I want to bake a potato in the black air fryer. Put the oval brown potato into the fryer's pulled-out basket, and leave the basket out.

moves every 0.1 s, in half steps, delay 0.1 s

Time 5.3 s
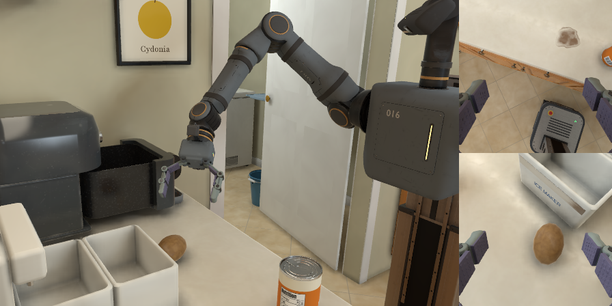C517 R477587458487567427401499516106e529495541 L605539383469584456419500558106e702509405

R504496503
hold
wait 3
R497522511491502500484
R490548519481506504500
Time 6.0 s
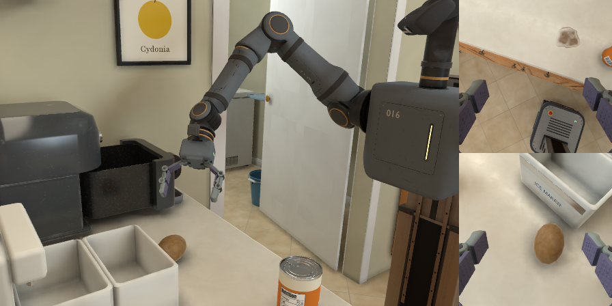C517 R477587458487567426401499516106e529496542 L605539383469584456419500558106e702509405

R483576530472510504500
R478586535469514506500
R478584535469514506500
R483572530473512506500
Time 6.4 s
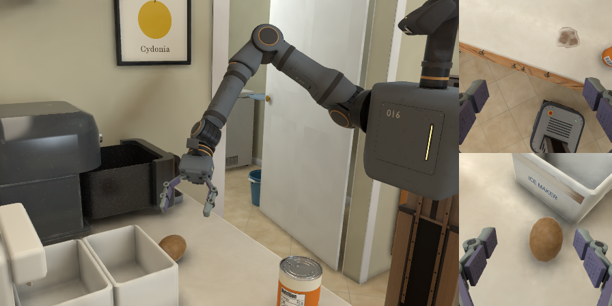C517 R474599462482554418402500522090e521509548 L605539383469584456419500558106e702509404

R488546520482508505500
hold
hold
hold
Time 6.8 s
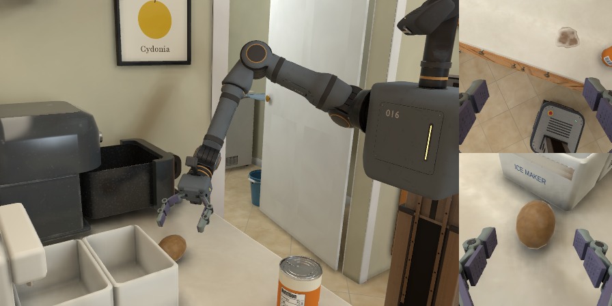C517 R472607465477545414404500526090e519515548 L605539383469584456419500558106e702509405

hold
hold
L503502501e499504498
L503506501e499508498
R503496501e507508512 L503514501e499516498
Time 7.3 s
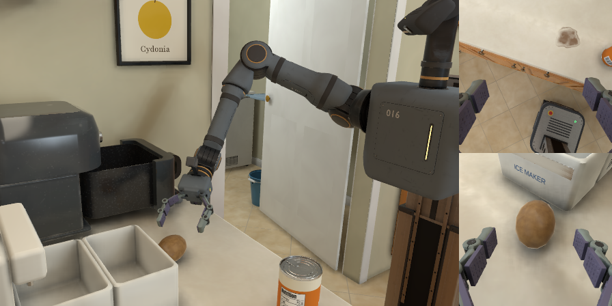C517 R472607465477545414404500526090e519515548 L605540383469584456419500558106e702510404

Re510514517 L503522501e500522500
Re514520524 L503530501e500530500
R501496502e517524527 L503536501e498536501
Re519530530 L503540501e498542501
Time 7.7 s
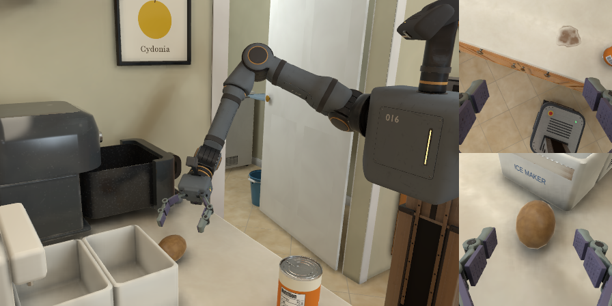C517 R472607465477545414404500526090e521518552 L605544383469584456419500558106e702515404

Re520534532 L503546501e500546500
Re521538534 L503550501e500550500
Re523540533 L503552501e499554498
Re522542531 L503552501e498556497
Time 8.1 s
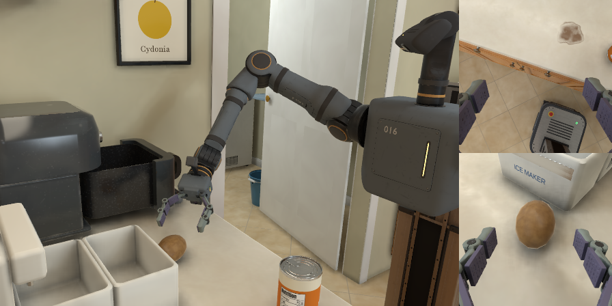C517 R472607465477545414404500526090e524525558 L605552383469584456419500558106e702523404

R503498501500500500500e521542529 L503552501e500556496
Re520544528 L503550501e499554498
Re521544525 L503548501e500548504
Re519542522 L503544501e500542509
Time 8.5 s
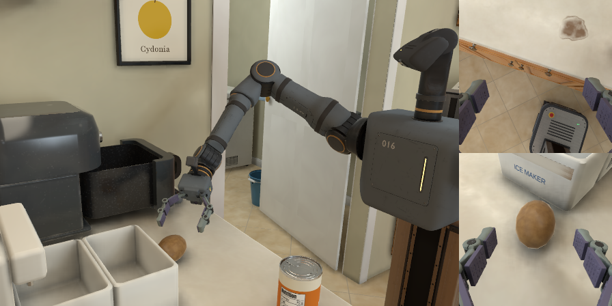C517 R472607465476546414404500527090e528532564 L605561383469584456419500558106e702532403

Re517538518 L503540501e500538509
Re514532513 L503536501e500534504
Re510526510 L503530501e500530500
L503522501e500522500
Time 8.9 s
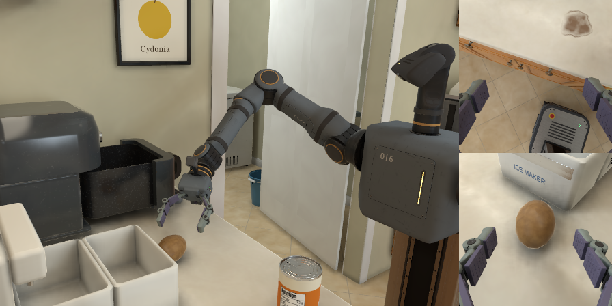C517 R472607465477546414404500527090e531538566 L605568383469584456419500558106e702539405

R501500502 L503514501e499514498
R501500502 Le500508500
hold
hold
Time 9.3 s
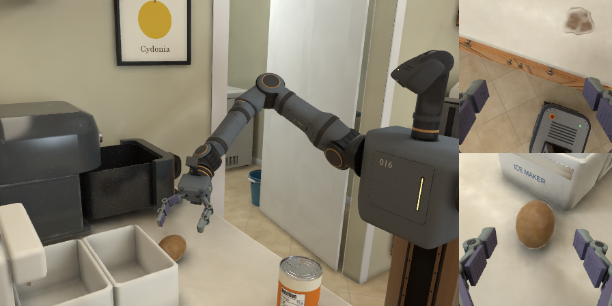C517 R472607465477546414404500526090e531539567 L605570383469584456419500558106e702541405

hold
R498510485
R495524466
R489534451
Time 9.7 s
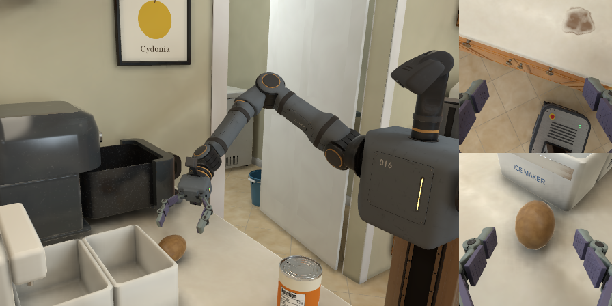C517 R471609462477546414403501526090e530537562 L605570383469584456419500558106e702540405

R487536448
R487530452
R492526461
R494518473
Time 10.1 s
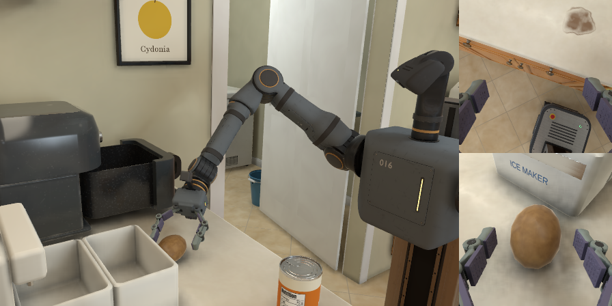C517 R469615454477546414404500526090e526532544 L605571383469584456419500558106e702540405

hold
hold
hold
R501498502500500500460
R501498502500500500460
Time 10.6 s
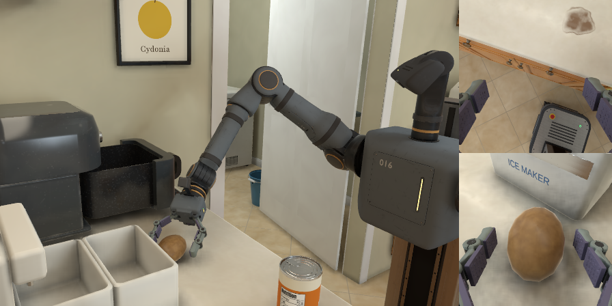C517 R468616453477545414404500526090e525532540 L605570383469584456419500558106e702540405

R503498501500500500460
hold
R503498501500500500460
R501498502501500502460
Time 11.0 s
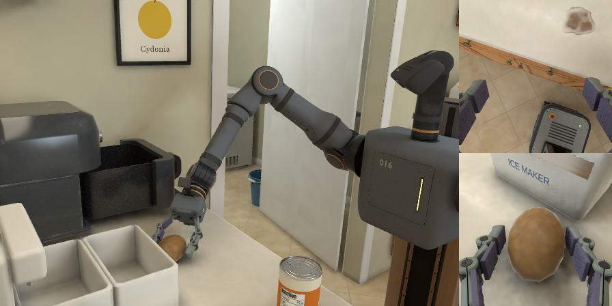C517 R469616453477546414404500526058e525532540 L605571383469584456419500558106e702540405

R501498502501500502460
R501498502500500500490
R501498502500500500490
R496488509500506500490
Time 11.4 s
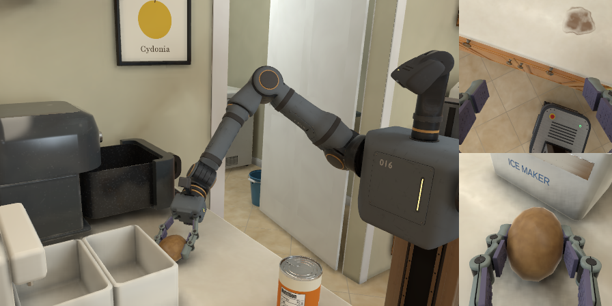C517 R469616453477546414404500526055e525532540 L605571383469584456419500558106e702540405

R492472518500516500500
R484450532501526497500
R481434543503534496500
R474420551503540494500
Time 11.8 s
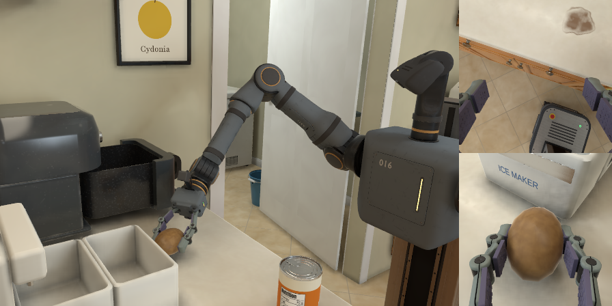C517 R466610457467547418408501538055e528530548 L605571383469584456419500558106e702540405

R469416556503544494500
R465410561504544491500
R464410563506542490500
R462406567505542488500
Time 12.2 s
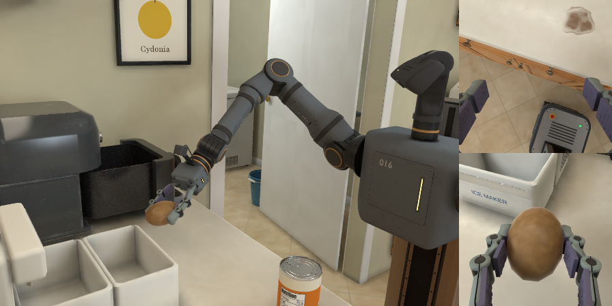C517 R460595467450551430420504560055e536527560 L605571383469584456419500558106e702540405

R460404573505544488500
R457402579506544485500
R456404582506544485500
R454410585506542483500
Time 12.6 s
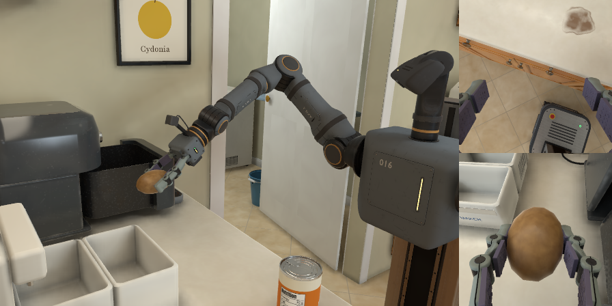C517 R453580479439557446438508578055e544524565 L605571383469584456419500558106e702540405

R452418586506542483500
R448432591505542481500
R445446595505540481500
R441466595506540478500
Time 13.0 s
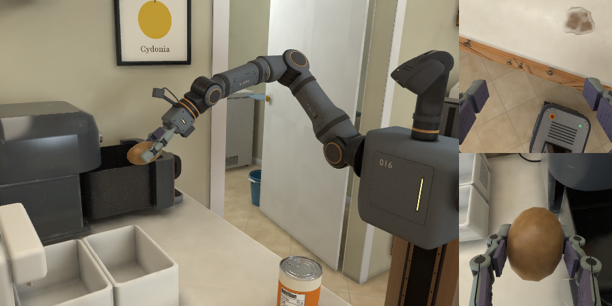C517 R444568494435566462459511590055e547521563 L605571383469584456419500558106e702540405

R436482595505538476500
R434500592505538476500
R432510588504538479500
R437518579505536481500
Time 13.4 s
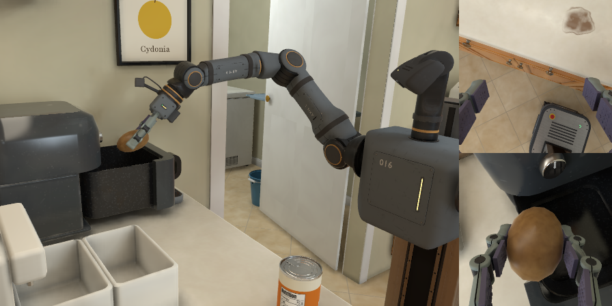C517 R433568509439576478481513597055e542521558 L605571383469584456419500558106e702540405

R441518567505532484500
R457512547503522489500
R477504524
R493498508
